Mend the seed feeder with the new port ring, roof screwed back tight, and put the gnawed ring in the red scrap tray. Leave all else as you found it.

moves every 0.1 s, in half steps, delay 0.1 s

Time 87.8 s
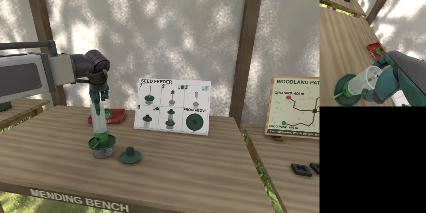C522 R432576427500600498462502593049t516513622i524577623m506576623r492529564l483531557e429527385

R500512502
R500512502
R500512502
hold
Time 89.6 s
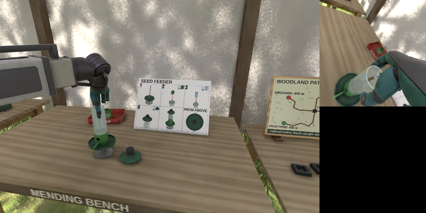C522 R432579427501600498462502593066t515505622i524586623m506587623r492530570l482531562e430529385

R500460502r500501503l500501503
R503446503t500501500r500501503
R508444506t500502500i500497500m500498500r500501505l500502506
R522460516500500498500t500505500i500496500m500496500
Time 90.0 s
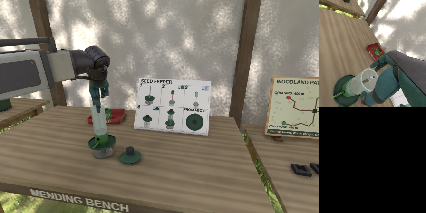C522 R432570427501600498462502593065t515507622i524587623m506587623r492531575l482531566e430520385

R540486524499500496500i500497500m500497499r500500502
R555514524499502494500t500501500m500499500r500500501
R564538518498502492500t500501500i500499500m500499500
R561564496498502490500t500505500i500496500m500496500r500500498l501500499
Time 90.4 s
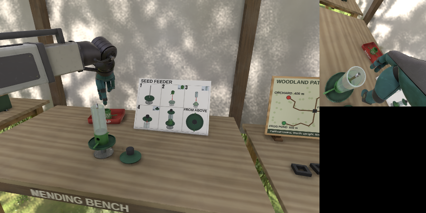C522 R442569431504600497463504593058t515511622i524584623m506584623r492531578l482532570e439521390

R556584475498504490500t499500500i500499500m500499500r500500499l500500501
R553596461500504490500t499500500
R554600459499502488500t500498500i500502500l500500501
R552598459497502488500
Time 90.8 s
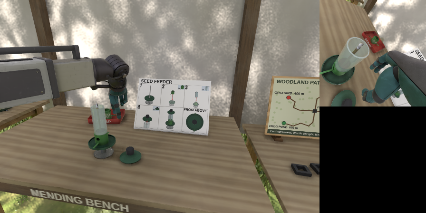C522 R453585427509600496465507593055t515513622i524582623m506582623r492531578l482532570e444532386

R545586465498502490500
R528564479499502494500
R512544491499502496500
R503522497
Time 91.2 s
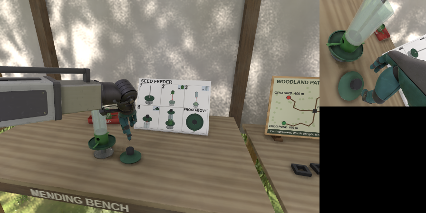C522 R463603419515599495467509594056t515512622i524583623m506583623r492531578l482532570e450547381

R500506500
hold
hold
R500520502
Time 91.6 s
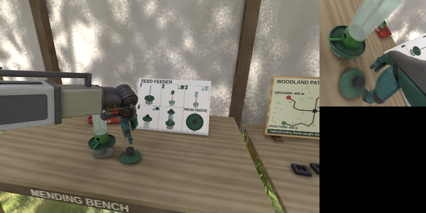C522 R464606419516599495467510594056t515512622i524583623m506583623r492531578l482532570e450549380

R500542500
R498550500500500498500
R498548502t500502500i500498500m500498500
R498546500t500505500i500494500m500495500
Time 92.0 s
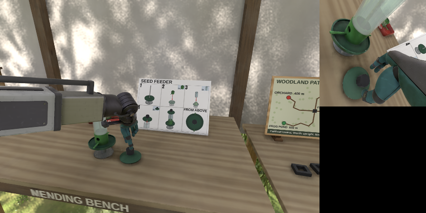C522 R464614418517598495467510594056t515512622i524583623m506583623r492531578l482532570e450555380

R500536500t500509500i500491500m500491500
R500520502t500511500i500489500m500489500
R498506502i500489500m500489500
Ri500494500m500495500
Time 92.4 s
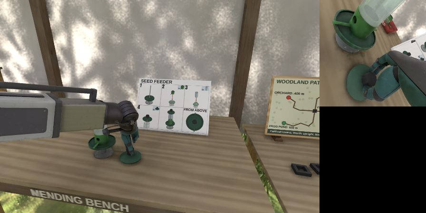C522 R464621418517598495467510594037t515521622i524573623m506573623r492531578l482532570e450561381

Rt500491500i500495500m500495500
Rt500498499i500496499m500496499
Rt501506498i499493499m500493498r500499497l501500498
Rt501517496i499490498m500491497r500499496l502499496
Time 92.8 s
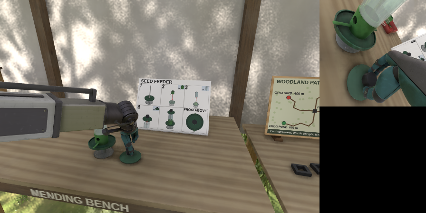C522 R464621418517598495467510594032t515519622i524566623m506566623r492531578l482532570e450561381

Rt501518496i499490498m500492497r500499496
R498496502i499490498m500492498r500499496l502499496
R498480502t501517496i498490498m500492498r500499496l502499496
R498460502498496500500r500499496
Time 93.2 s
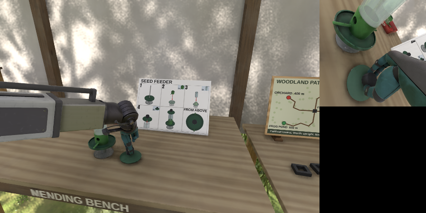C522 R464619418517598495467510594027t515522622i524564623m506564622r492530573l483531565e450560380

R497440503500488500500i498490498m500491497r500499496l501499496
R492424502500480500500r500499496l501500496
R486404503500466500500
R483388506498454500500t502517495r500499496l500500498
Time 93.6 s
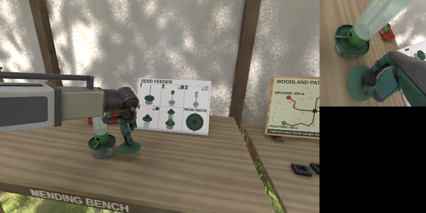C522 R463606418517598497457510590027t515522622i523564623m507563623r492529569l484530560e450551381

R483380506498448500500
R481378506498448500500r500500496l500501498
R481378506498446502500
R481382506498446502500
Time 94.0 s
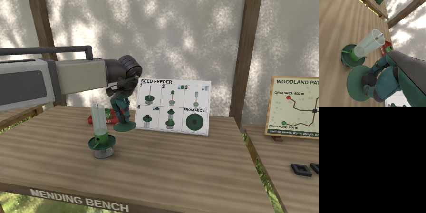C522 R459580419518598503427511567027t515522622i524564623m507563623r492528566l483530558e454530385

R477394507500450500500r499500497
R467412509498454500500
R446442516498456500500
R427468521498456502500
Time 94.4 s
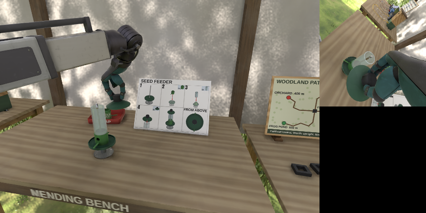C522 R453559421516598509408512537027t515522622i524564623m507563623r492528564l483531557e455511392

R411488524498456502500
R409498525498458500500
R426500519500468500500
R452500513500480502500
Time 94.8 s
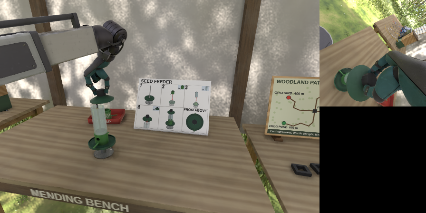C522 R435556425513598513401512506027t515522622i524564623m507563623r492528564l483531557e442507401

R477500507500490502500
R493500504
hold
hold
R498508502499500504500
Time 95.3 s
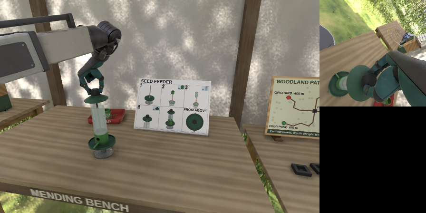C522 R431556426511598514401511500027t515522622i524564623m507563623r492528564l483531557e438508404

R498516502497500507500
R500520502
R500518502
R498516500
